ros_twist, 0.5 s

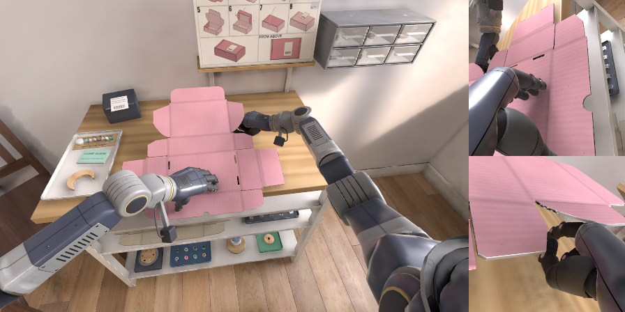R 718 -196 783, 30 38 -87, 55 68 49, 0, tips 32 78 95, 29 110 121, 5 40 64, -10 38 58, -22 37 54. L 485 -5 795, 32 -4 -95, -30 94 -14, 96, tips 16 13 123, 21 -106 124, 5 -107 125, -13 -107 122, -28 -104 102. Base. Head -14 46. Camera 110 -20 1336, 67 -17 -72, -24 -97 0

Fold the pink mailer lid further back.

right_twist: {linear: {x: -0.002, y: 0.006, z: 0.012}, angular: {x: 0.17, y: -0.14, z: 0.04}}
right_gripper: {position: 0.000}
right_thumb: {thumb_x: 0.000, thumb_y: 0.000, thumb_z: 0.000}
right_index: {index_x: -0.001, index_y: 0.003, index_z: 0.000}
right_middle: {middle_x: 0.000, middle_y: 0.000, middle_z: 0.000}
right_ring: {ring_x: 0.000, ring_y: 0.000, ring_z: 0.000}
right_little: {little_x: 0.000, little_y: 0.000, little_z: 0.000}
left_twist: {linear: {x: 0.007, y: -0.001, z: 0.004}, angular: {x: 0.08, y: 0.74, z: -0.01}}
left_gripper: {position: 0.096}
left_thumb: {thumb_x: -0.001, thumb_y: -0.003, thumb_z: 0.001}
left_index: {index_x: 0.000, index_y: 0.000, index_z: 0.000}
left_middle: {middle_x: 0.001, middle_y: 0.002, middle_z: 0.001}
left_ring: {ring_x: 0.000, ring_y: 0.000, ring_z: 0.000}
left_little: {little_x: 0.000, little_y: 0.000, little_z: 0.000}
cmd_vel: {linear: {x: 0.000, y: 0.000}, angular: {z: 0.000}}
head: {pan: 0.00, tilt: 0.00}
